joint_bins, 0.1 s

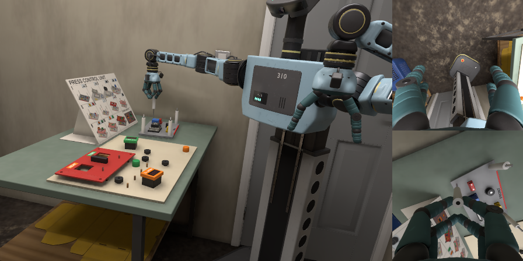R joints 83 108 -82 52 -88 94 11, 163 -765 959, -1 3 -100, -40 92 4, 10, tips 18 -12 130, 19 14 130, -19 5 127, -19 -5 127. L joints 129 85 -96 133 -63 111 -9, 301 299 1092, 0 0 -100, 48 -88 0, 112, tips 19 66 131, 19 -66 131, -19 -66 131, -19 66 131. Torso joints 670. Base. Camera 894 606 1237, -59 -76 -28, -80 59 9

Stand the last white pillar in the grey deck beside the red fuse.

128 128 120 128 133 121 128 0 128 128 128 128 128 128 128 128 128 128 128 128 128 128 128 128 128 128 128 255 128 128 128 128 128 128 128 128 128 128 128 128 128 128 128 128
